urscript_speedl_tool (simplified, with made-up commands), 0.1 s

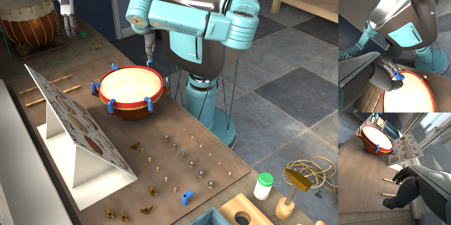R -413 579 1185, 0 100 0, 12 0 -99, 60, tips 15 9 124, 21 84 125, 4 84 125. L -71 530 907, 0 100 0, 2 0 -100, 28, tips 15 -27 124, 24 -69 125, 6 -69 125. Base. Camera 790, -1 67 75, 100 1 0

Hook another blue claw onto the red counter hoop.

right: speedl(in_tool([0.000, 0.000, 0.000, 0.00, 0.00, 0.00]), a=5)
right: rq_move(96)
right: set_thumb([0.000, 0.000, 0.000])
right: set_index([0.000, 0.000, 0.000])
right: set_middle([0.000, 0.000, 0.000])
left: speedl(in_tool([-0.075, -0.214, 0.039, -0.01, 0.02, 0.84]), a=5)
left: rq_move(220)
left: set_thumb([0.000, 0.000, 0.000])
left: set_index([0.000, 0.000, 0.000])
left: set_middle([0.000, 0.000, 0.000])
set_base([0.000, 0.000, 0.00])
